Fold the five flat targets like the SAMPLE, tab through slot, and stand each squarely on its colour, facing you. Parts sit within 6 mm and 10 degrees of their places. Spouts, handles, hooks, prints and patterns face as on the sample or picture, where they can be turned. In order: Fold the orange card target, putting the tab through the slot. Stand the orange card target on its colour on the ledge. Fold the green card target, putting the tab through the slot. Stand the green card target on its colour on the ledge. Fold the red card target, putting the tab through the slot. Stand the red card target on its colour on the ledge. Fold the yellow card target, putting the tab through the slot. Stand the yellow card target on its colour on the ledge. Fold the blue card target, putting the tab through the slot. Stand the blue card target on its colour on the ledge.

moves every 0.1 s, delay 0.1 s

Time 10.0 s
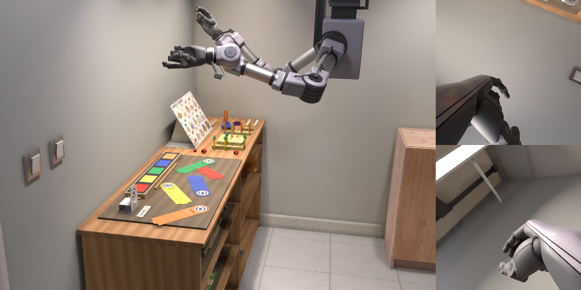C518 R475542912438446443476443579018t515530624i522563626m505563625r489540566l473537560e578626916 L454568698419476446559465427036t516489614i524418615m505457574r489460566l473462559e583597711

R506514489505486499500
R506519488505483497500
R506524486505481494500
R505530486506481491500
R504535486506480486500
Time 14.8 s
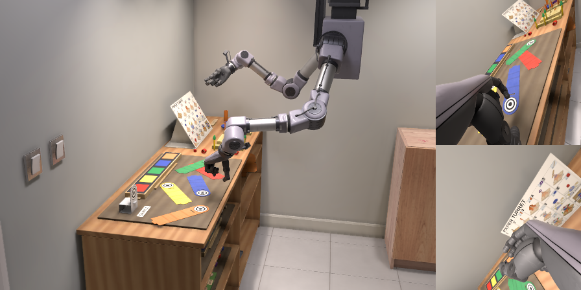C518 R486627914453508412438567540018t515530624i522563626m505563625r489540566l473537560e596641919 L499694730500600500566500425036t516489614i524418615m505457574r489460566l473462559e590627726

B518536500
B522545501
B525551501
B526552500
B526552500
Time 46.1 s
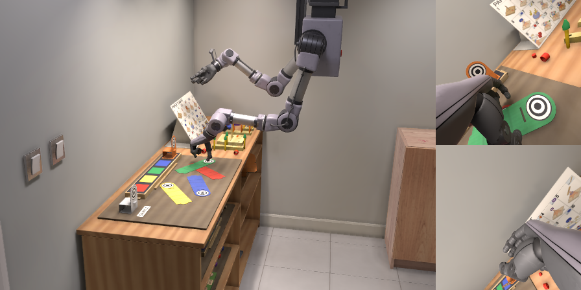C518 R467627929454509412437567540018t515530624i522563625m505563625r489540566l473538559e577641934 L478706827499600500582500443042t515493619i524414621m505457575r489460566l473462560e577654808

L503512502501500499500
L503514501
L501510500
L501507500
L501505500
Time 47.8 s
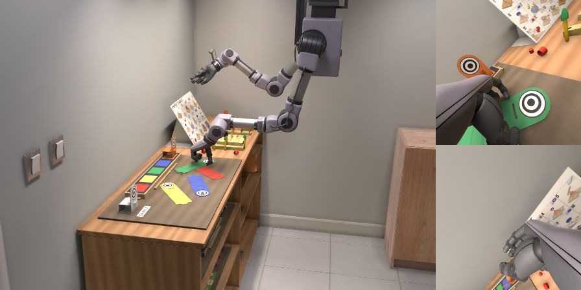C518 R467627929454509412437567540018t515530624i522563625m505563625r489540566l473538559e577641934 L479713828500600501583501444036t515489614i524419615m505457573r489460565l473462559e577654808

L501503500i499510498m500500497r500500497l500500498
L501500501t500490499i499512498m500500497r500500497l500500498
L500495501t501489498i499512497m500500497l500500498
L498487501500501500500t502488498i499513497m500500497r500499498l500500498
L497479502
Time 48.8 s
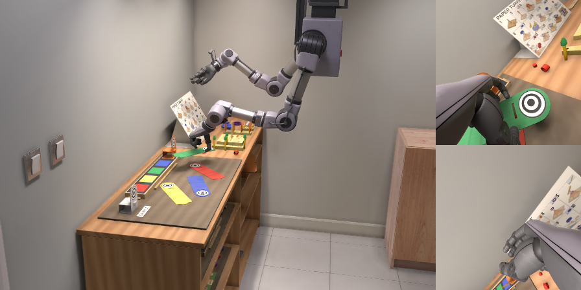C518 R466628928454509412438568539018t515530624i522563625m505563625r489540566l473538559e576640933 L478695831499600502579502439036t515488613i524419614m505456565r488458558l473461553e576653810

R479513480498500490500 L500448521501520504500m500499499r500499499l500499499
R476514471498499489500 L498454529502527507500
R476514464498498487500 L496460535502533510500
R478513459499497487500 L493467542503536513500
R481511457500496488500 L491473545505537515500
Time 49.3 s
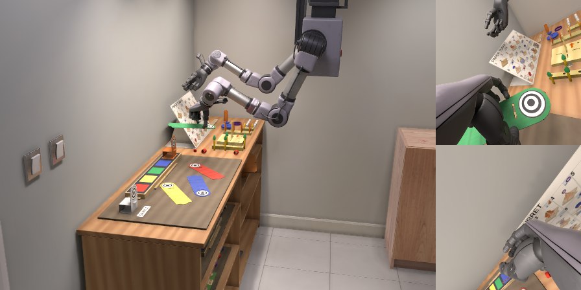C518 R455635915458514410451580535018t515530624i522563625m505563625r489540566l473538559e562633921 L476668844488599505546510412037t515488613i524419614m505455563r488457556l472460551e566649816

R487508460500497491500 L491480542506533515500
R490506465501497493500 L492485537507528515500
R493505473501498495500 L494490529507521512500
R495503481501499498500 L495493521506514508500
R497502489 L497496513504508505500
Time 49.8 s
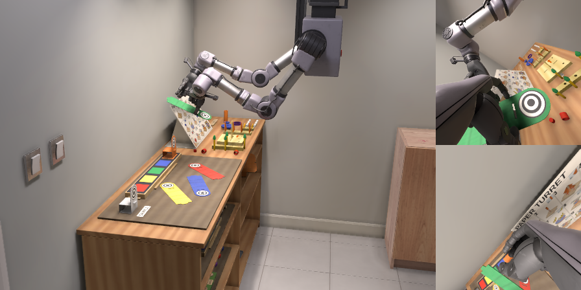C518 R448640895467520408463587533018t515530624i522563625m505563625r489540566l473538559e553624908 L471657866470592526488524404037t515488613i524419614m505455563r488457556l472460551e555642822

R498501494 L499499507502504503500
R499500498500500500500
L500499501
hold
L500500500
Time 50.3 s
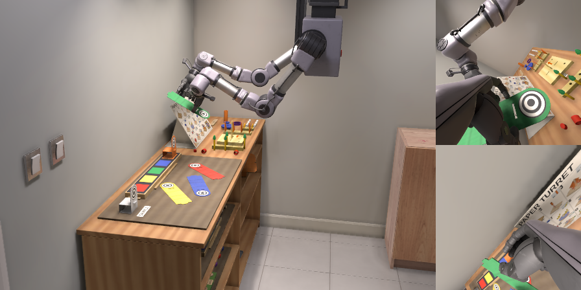C518 R447640891467521408463587533018t515530624i522563625m505563625r489540566l473538559e552623906 L470656870468589532479526406037t515488613i524419614m505455563r488457556l472460551e553641823

R500500500
R502498498501501501500
R503495496501501502500
R502496497501501502500
hold
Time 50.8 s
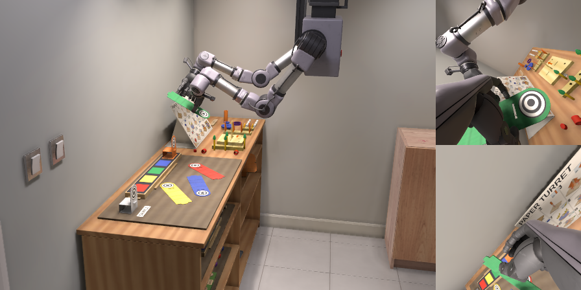C518 R448639890466521409462586534018t515530624i522563625m505563625r489540566l473538559e553624905 L470656870468589532479526406037t515488613i524419614m505455563r488457556l472460551e553641823

hold
R497502491t500502500i500499500m500498500
R494503484t500505500i500496500m500495500
R494503483t500505500
R495503488t500505500i500496500m500495500
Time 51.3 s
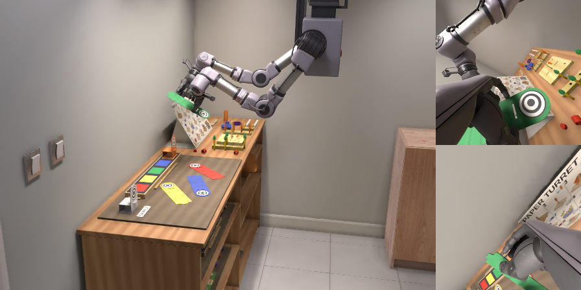C518 R446640886465521409461585535013t515533625i522561625m505560625r489540566l473538559e553624902 L470656870468589532479526406037t515488613i524419614m505455563r488457556l472460551e553641823

R498502493t500505500i500496500m500495500
Rt500505500i500496500m500495500
R500500500t500505500i500496500m500495500
Rt500505500i500495500m500495500
Rt500501500i500495500m500499500 Lt503488498i499512498
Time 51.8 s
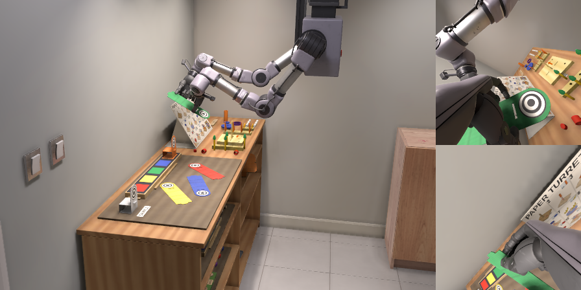C518 R446640883465521409461585535001t515539625i521556625m505554626r489540566l473538559e552623900 L470656870468589532479526406037t515489613i524419614m505455563r488457556l472460551e553641823

Rt500503499i500498500m500498499 L500499500t501496499i500504499
Rt502515495i500495498m500493496r500500499l500500499 L501497499t499500500i500500501
Rt503528488i499490495m500487493r500500497l500500497 L502494498t499501501i500499501
Rt505535482i499485492m500483490 L503492497t499502502i500499502
Rt505533482i499484492r500500497 L504488495t500503503i500497503m500500501r500500501l500500501
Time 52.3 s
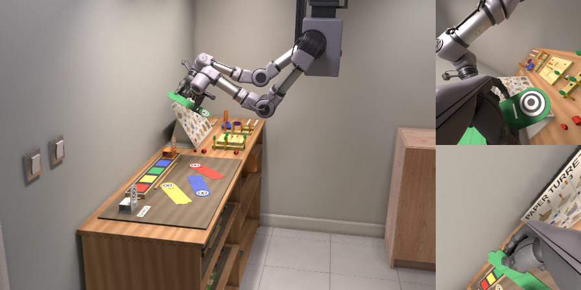C518 R446640883465521409461585535000t515542624i521554625m505553625r489540564l473538557e552623900 L471654869468589532479527406037t515489614i524418615m505455563r488457556l472460551e554641823

Rt505532483i499483492m500483490r500500497l500500498 L505486495t500504506i500497506m500501505r500502504l500501504
Rl500500498 L503491497i500496506m500500506r500501505
Rr500500497l500500498 L501498499t501502504i500498504m500500506r500501505l500501505
Rr500501497l500501498 Lm500500505r500501505l500501504
Lm500501504r500501504l500501504
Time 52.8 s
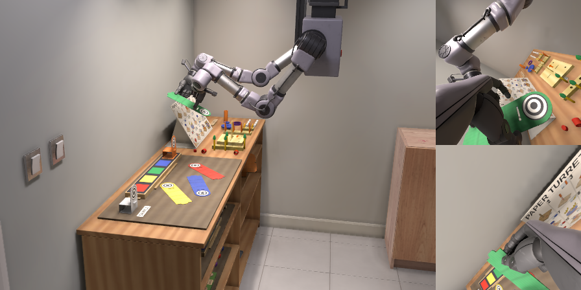C518 R446640883465521409461585535000t515543624i521554625m505552625r489540560l473538554e552623900 L473650868468589532479526406044t515494620i524413622m505455570r488458562l473461556e554642822

R500501501499500500500r500501498l500501498 L501500499t500498498i500502498m500501504r500501504
R503503503495501500500 L507500495503499501500t500494491i500505493
R506506505491502499500r500501498l500501498 L513501490507498502500t500491488i499508489
R510510508487504498500 L520502484511497502500t500490490i499510490
R511511510484505498500 L523499481513496503500t500490495i499510494
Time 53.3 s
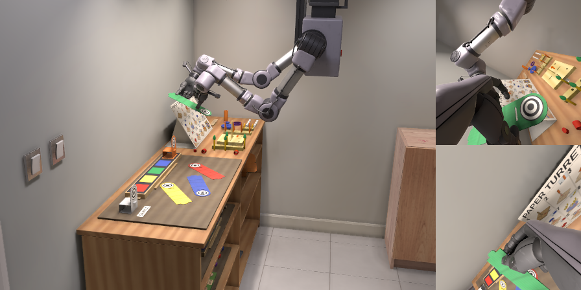C518 R447642885463513408463589527000t515543624i521554625m505552625r488542557l472540552e554625902 L476650865465586538481533408032t515486611i524421613m505456574r489460566l473462559e557645819

R512513510483504498500 L523496483514496504500t500490499i499510498
R512512510483504498500 L521494485515496504500t500489500i499510500
R512512510483505498500 L519492488515497503500t500491500i499505500
R512512510483505498500 L518491491514497503500i499505500
R512512510482504498500 L516491495514496504500t500506499i500502499
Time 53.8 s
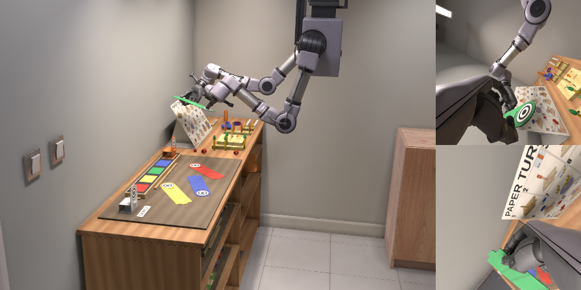C518 R453647890455486412468595501000t515543624i521554625m505552625r488542556l472540551e563635909 L488646857457571556484555418011t515471609i523434610m505456574r489460566l473462559e574653799

R512512510482504498500 L514492499515496504500t500503499i499506498m500500498r500500498l500500499
R512512510483505498500 L513494503515497503500t500504500i500502500m500501500r500501500l500500501
R512512509483505497500 L511496506514497503500t500498500
R512511509483504498500 L510497508514497504500t500496500m500500501r500500501l500500501
R511511509484504498500 L509498509514497504500t500497499i500503499r500499500l500500499
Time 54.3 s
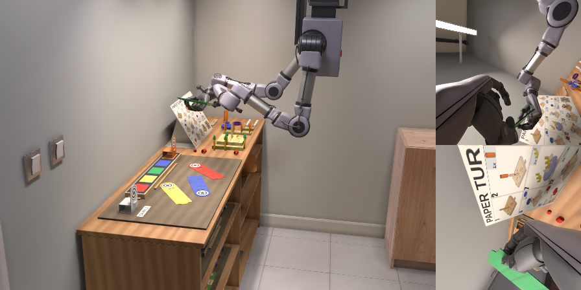C518 R459653896446461426471592472000t515543624i521554625m505552625r488542556l472540551e573642916 L495642859449551569485573434011t515474608i522438610m505457574r489461566l473462560e587655790

R510510508485504498500 L508500509513498503500t501493498i500507497m500500497r500500497l500500497
R509509507487504498500 L507501508511498502500t500498500i500499500m500499500r500500499l500501500
R507507505490503499500 L505501507509498502500m500500501r500500501l500500501
R505505503493502499500 L504501505506499502500r500500502
R503503502496501500500 L502501503504500501500
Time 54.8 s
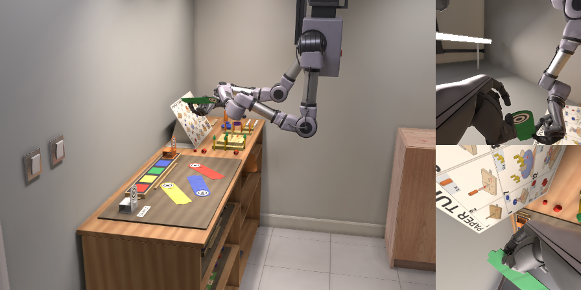C518 R464657900440446441472583453000t515543624i521554625m505552625r488542556l472540551e580646920 L498641863443533575483585450007t516469608i522438609m505456574r489460566l473463559e596656792

R501502501498500500500
R500501500499500500500 L500500501
R500499500
hold
R500500500
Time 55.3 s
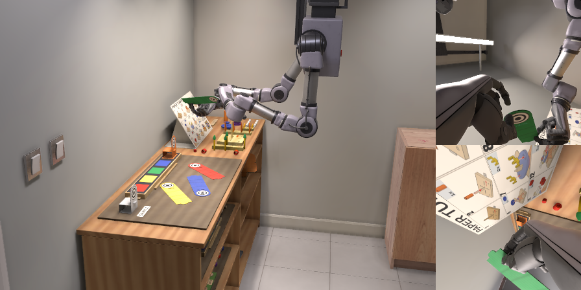C518 R464657901439444443471582450000t515543624i521554625m505552625r488542556l472540551e581646920 L499641864443531576483586452007t516469608i522437609m505457575r489460566l473462560e596656793

L499500501t500497500i500501500
L496503506501500501500t500494500i500505500
L493505511
L492505512i500505500
L494503509i500505500
L497502504t500499500i500505500
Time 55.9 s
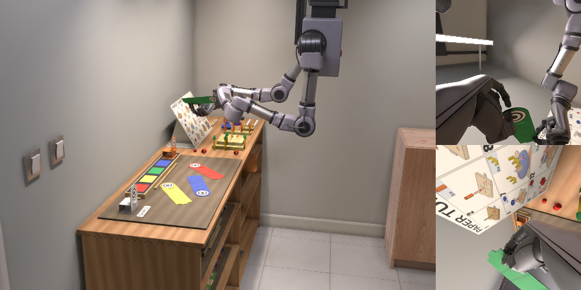C518 R464657901439444443471582450000t515543624i521554625m505552625r488542556l472540551e581646920 L496643868443530576482586453000t516464608i522442609m505457575r489460566l473462560e594657798

L499501501t500498500i500505500
Lt500497500i500505500
Lt500496500
Lt500498499i500503498m500500499
R500500500502502502500 L500501500500499500500t501491495i499509493m500500497r500500498l500500498
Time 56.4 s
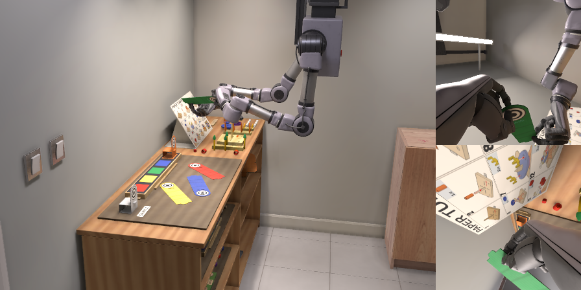C518 R464657901440444443471582450000t515543624i521554625m505552625r488542556l472540551e581646920 L495643869443530576482586453000t516461609i521448610m505457575r489460566l473462560e594657799

R499500500504504504500 L499503500t503485490i499515488r500500497
R499501501505506506500 L499504500500499500500t503483489i499516487m500500497l500500497
R498501501507507508500 L498505499500498500500t504482489i499517487m500500497r500500497
R498501501509508510500 L499506499500498500500m500500497r500500497l500500498
R498501500510510512500 L499506500500497500500m500500497l500500498
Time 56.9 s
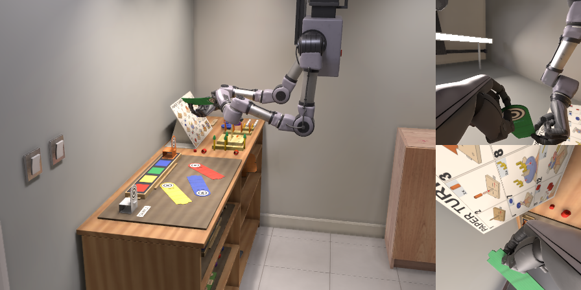C518 R464658901440443443458582462000t515543624i521554625m505552625r488542556l472540551e583648918 L495645869441530575483586452000t515461608i521449609m505456570r489460563l473462557e594657799

R499500500512511514500 L499507500499496500500m500500497r500500497l500500498
R500500498514512515500 L499508499499496500500
R501500494516513517500 L500509499500494499500i499517487m500500497r500499497l500499498
R503498489518513519500 L501509499500491499500
R506495487520512520500 L503507499501489498500m500500497r500499498l500499498
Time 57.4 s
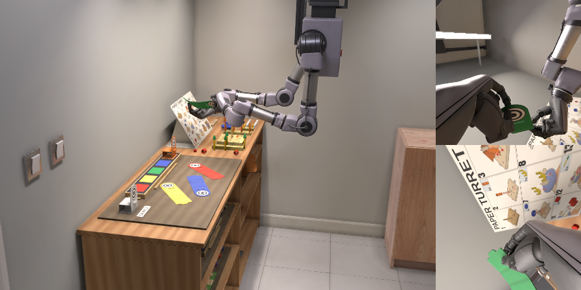C518 R463657900445442441430571495000t515543624i521554625m505552625r488542556l472540551e587650913 L494649868435531569488586450000t515461608i521449609m505456566r488460558l473462554e598657801

R506492486521512520500 L503503498503490498500
R505490489521512520500 L500499498504492497500
R505488492520513520500 L498498498504494495500m500499499r500499499l500499499
R504489494520514519500 L496497498505496494500
R503490494521514518500 L495497498505497493500
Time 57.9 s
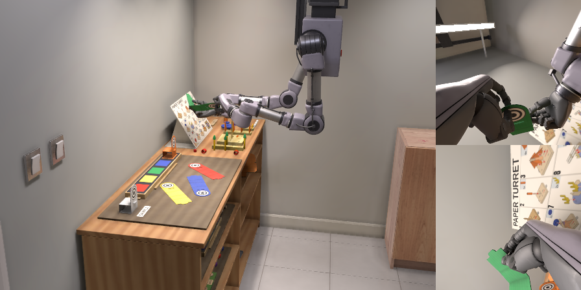C518 R467652894450447431414535536000t515543624i521554625m505552625r488542556l472540551e591651907 L494650866427532560502589455000t515461608i521449609m505456563r488458557l472461552e606656807

R501491495522514518500 L492497498505498492500
R499492496523514517500 L490498498506499491500
R497494496524513516500 L487499498506499490500
R497495495525512515500t504531484i498481491m500485491r500501500 L485499497506500488500
R496496496526511513500 L485499498506501486500
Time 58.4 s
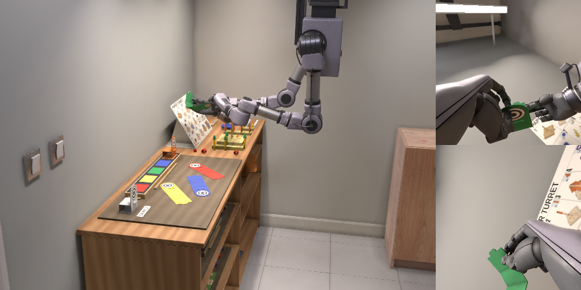C518 R466649891446461425423487562000t516543624i521555625m505551625r488542556l472540551e588650909 L489649865431538562518592465000t515461608i521449609m505455563r488458556l472460552e605656809

R495498495528511512500 L484500497507501484500
R496499495528510512500 L485501497507502483500
R499501494528509511500 L487501497506503482500
R503502494528507511500 L491502497504503482500
R506503495529506511500 L494502498503503483500
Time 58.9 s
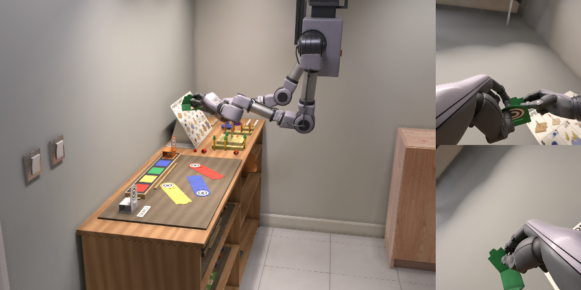C518 R464649888437488423443440556000t516542624i521554625m505551625r488543556l472540551e584649911 L482650864448548570545586475000t515461608i521449609m505455563r488458556l472460552e597656811

R509504495529504512500 L496502499503504482500
R510505495528502513500 L496502499502505482500
R509506496528501514500 L495502499500506482500
R508508496529500514500 L494502500498507482500
R507508496528499513500 L492501501495507482500
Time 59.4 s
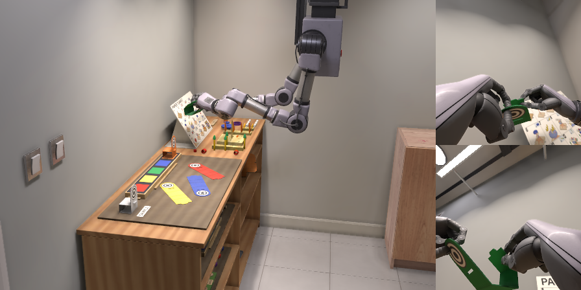C518 R469653886432513428465408517000t516542624i521554625m505551625r488543556l472540551e586649913 L480652863473559576569567472000t515461608i521449609m505455563r488458556l472460552e589656811

R507509496527497513500 L491501502494508481500
R506509497524496512500 L491503503493508482500
R505508497520496510500 L492503503492507485500
R505507497515496508500 L494502503493506488500
R504505497511497506500 L495502503494505491500
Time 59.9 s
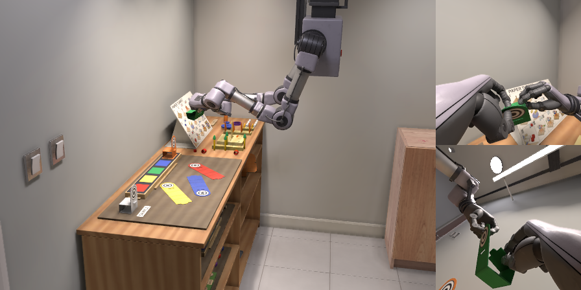C518 R473659884431528434487405473000t516542624i521554625m505551625r488543556l472540551e584649916 L477653865504571570581538456000t515461608i521449609m505455563r488458556l472460552e572652811

R502504498507498503500 L497502502496503494500
R502502499504498501500 L499501502497501497500
R501501499
L500500501500501500500
hold
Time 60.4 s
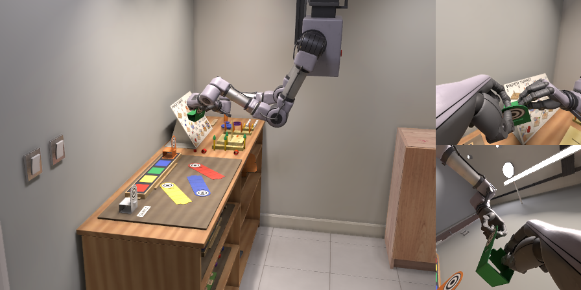C518 R474660883432531434492407464000t516542624i521554625m505551625r488543556l472540551e584648916 L476654865513574566582530451000t515461608i521449609m505455563r488458556l472460552e566650813

hold
Rt503531484m500486492 L500500500
hold
hold
R499500499
hold
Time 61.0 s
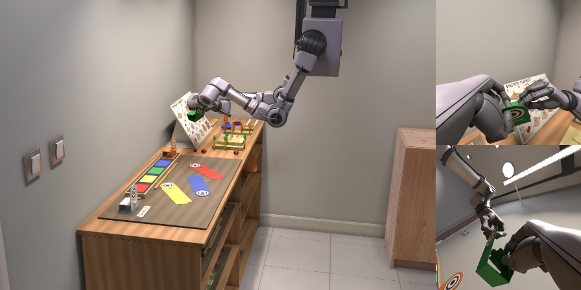C518 R474660883432531434492407464000t515542624i521554625m505551625r488543556l472540551e584648916 L476654865513574566582530451000t515461608i521449609m505455563r488458556l472460552e566650813

hold
hold
R500501500501500501500 L500500501499500499500
R501502500503499503500 L500500501498501498500
R503501498505498505500 L499499501497502497500
R503500496507497506500 L498498501495502496500
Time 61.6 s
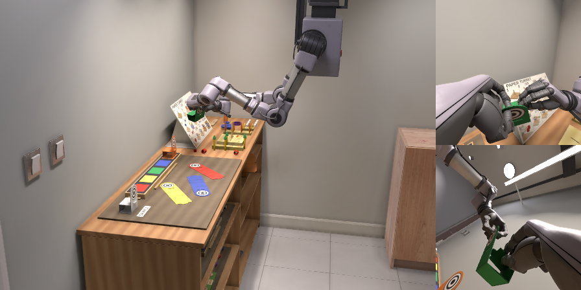C518 R474661883431531434494408462000t515542624i521554625m505551625r488543556l472540551e583648916 L476654865514575565582528450000t515461608i521449609m505455563r488458556l472460552e565649813

R503500495506497506500 L498499502495502496500
R502500497505498505500 L498499502497502497500
R502502498504499503500 L500500501497501498500
R501502499503499502500 L500500501498501498500
R501503500503498502500 L499500501498501498500
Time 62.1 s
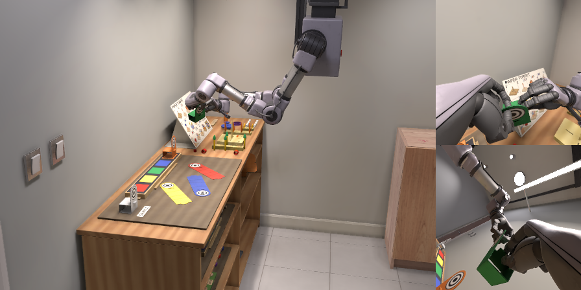C518 R475661881431531435505412453000t515542624i521554625m505551625r488543556l472540551e583648916 L475654866520578559582519446000t515461608i521449609m505455563r488458556l472460552e561647816

R501502500503499502500 L499499501498501498500
R503502497 L500499501
R506502494
R507500492502499502500t502531484i498480490m500487493 L500500500499501499500
R505499493504498503500 L499499501498501498500
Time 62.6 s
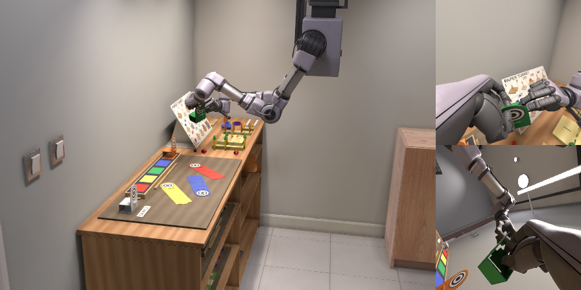C518 R477662880431532435507414450000t515542624i521554625m505551625r488543556l472540551e584648915 L475654866523579557582516445000t515461608i521449609m505455563r488458556l472460552e559646817

R502499496
R501500498501499501500
hold
hold
Rt501525488i499485493m500492495
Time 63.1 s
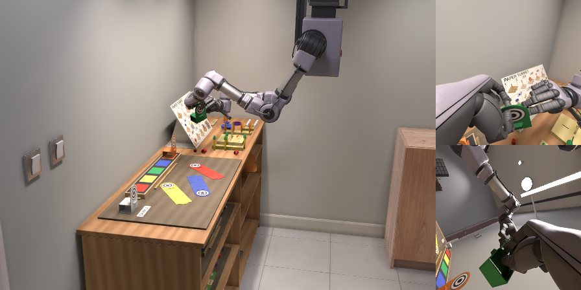C518 R479662878431532435511416447000t515542624i521554625m505550625r488543556l472540551e584649914 L475654866525579555581513444000t515461608i521450609m505455563r488458556l472460552e558645817

Rt500509497i500495498m500497499
Rt500499500i500501500m500501500
hold
Ri500501500m500501500
Rt500500499i500501500m500501500
Rt500499499i500503500m500503500
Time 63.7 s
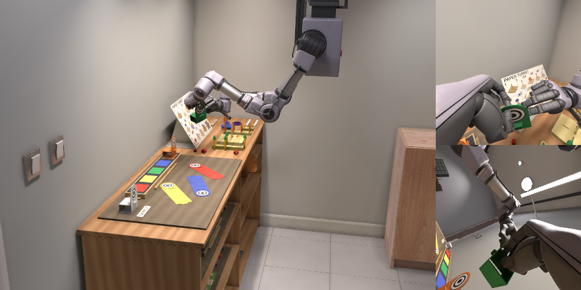C518 R479662878431532435511416447000t515538625i521556625m505551625r488543556l472540551e584649914 L475654866525579555581513444000t515461608i521449609m505455563r488458556l472460552e558645818

Rt500494499i501507500m500508500r500499503l500499502
Rt500490499i501510500m500511500r500498506l500498505
Rt500492500i501510500r500497507l501498506
Rt500496500i501508500r500498506l500499505
Rt500500501i501506500r500499504l500500504
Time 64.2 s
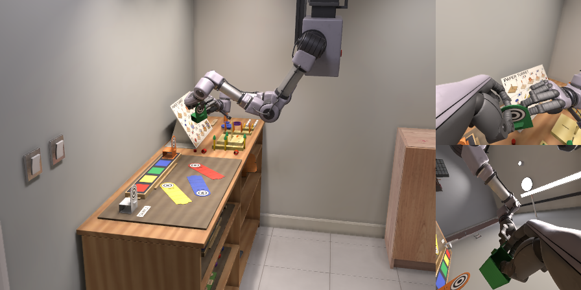C518 R479662878431532435511416447017t515531624i522564625m505561625r489541561l473538555e584649914 L475654866525579555581514444000t515461608i521449609m505455563r488458556l472460552e558645818

R501499500i500502500r500500503
R504498502t500501500i500502500
R507498505t501506498i500498500m500498499r500501500
R510496509t501510497i500496499m500496498r500500497l500500497
R512494512t501511497i500494499m500495498
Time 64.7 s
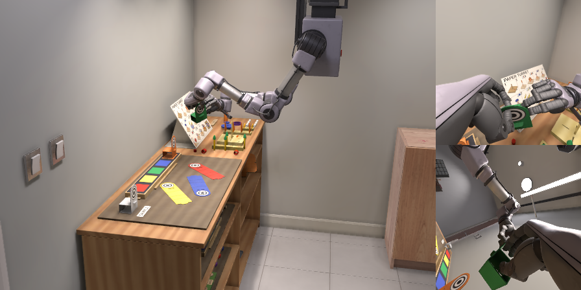C518 R480661879431532435511416447018t515532624i522568625m505563625r489540566l473538559e586649915 L475654866525579555581514443000t515461608i521449609m505455563r488458556l472460552e558645818

R510495510t501512496i500494499m500494498r500500497
R506497506t501509497i500495499r500500497l500500498
R503499503t499488503i500501501m500505502r500500503l500499503
Ri500503502m500507503
hold
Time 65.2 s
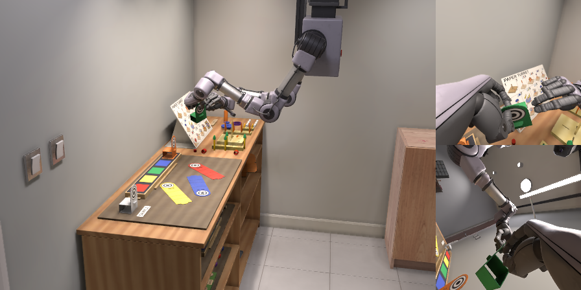C518 R485659884431532435511416447000t516544620i522560624m505557623r489540562l473538556e591651918 L475654866525579555581514444000t515461608i521450609m505455563r488458556l472460552e558645818

hold
R505497509498498491500 L499502492499499499500
R509494518495497481500 L499504483498497498500
R507494520493496471500 L500505473497494498500
R502494519491496464500 L499507465497492497500t505481488r500499499l500499499
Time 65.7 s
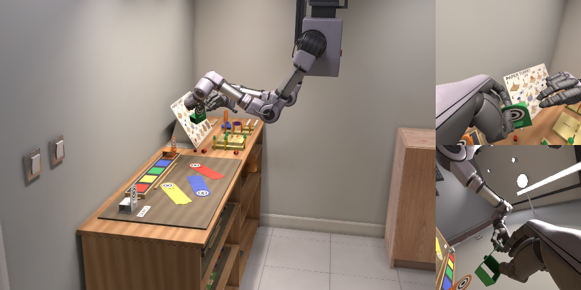C518 R487658887438539432500413450018t515530624i522564626m505563625r489540566l473537559e593651921 L475655862525580555583512445000t515461608i521450609m505455563r488458556l472460552e558646815

R497491518490498460500 L497508456496490496500
R494490517489500459500 L496509450495489496500
R492488517488503459500 L494509447494489497500
R489487518487506460500 L490509448494488497500
R486484519486509461500 L484509450494488498500
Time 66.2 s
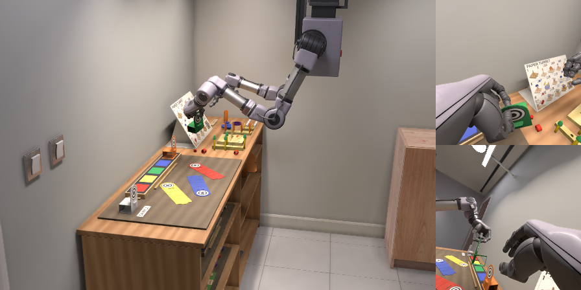C518 R487654897477557421440428466018t515530624i522564626m505563625r489540566l473537559e589649927 L473659838520583552592502461000t515461608i521449609m505455563r488457555l472459551e561649795

R485482519485512462500 L479511452493488499500
R483482520484514463500 L474513456493489501500
R481481522483516464500 L470515460493490502500
R480480523483518466500 L467516463493491503500
R479478524481520468500 L465518464493492504500
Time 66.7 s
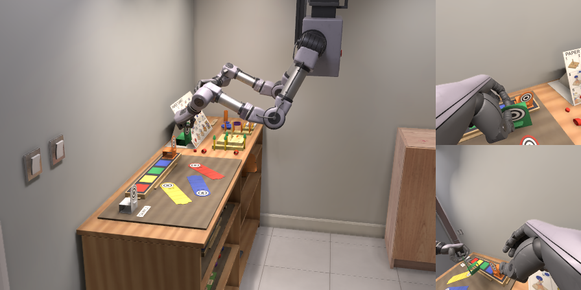C518 R479644908494541409401483499018t515530624i522564626m505563625r489540566l473537559e583645930 L460666812510589545598498482000t515461608i521449609m505455563r488457555l472459551e558644781

R479477526480522470500 L466520465492492503500
R478477528479524472500 L466521466492492503500
R481479525480522477500 L469520472493494503500
R484481522482520481500 L473520477494496502500
R488486518486516486500 L479517487495497502500
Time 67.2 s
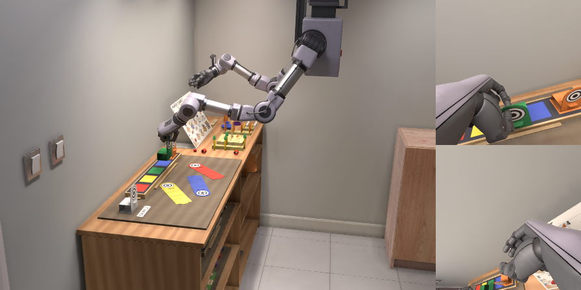C518 R466631922471514405415542533018t515530624i522564626m505563625r489540566l473537559e576641933 L441677792500594534600501496000t515461608i521449609m505455563r488457555l472459551e546637781

R491490513490512491500 L484514495
R495494509493507494500 L490510501
R498497504496503497500 L494504502
R499499502 L498502501499500500500
R500500500500501500500
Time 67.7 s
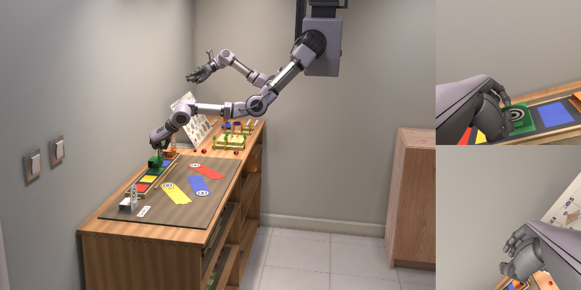C518 R461625929454504411431561538018t515530624i522564626m505563625r489540566l473537559e574639934 L434683788498595530600503499000t515461608i521449609m505455563r488457555l472459551e539632784

hold
hold
L501505501500500501500
L502509500
R500500500 L502511500
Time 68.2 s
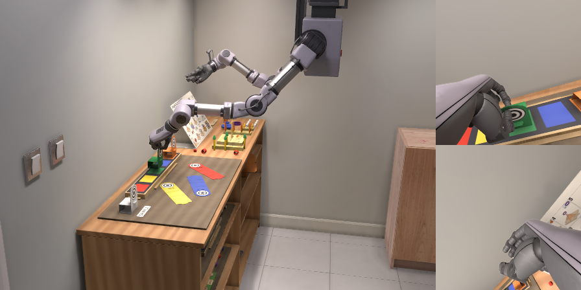C518 R461625929453504412431561539018t515530624i522564626m505563625r489540566l473537559e574639934 L434684788498595530600503499000t515461608i521449609m505455563r488457555l472459551e539632785

L501510500500500501500
L500508500
L500506500
hold
hold
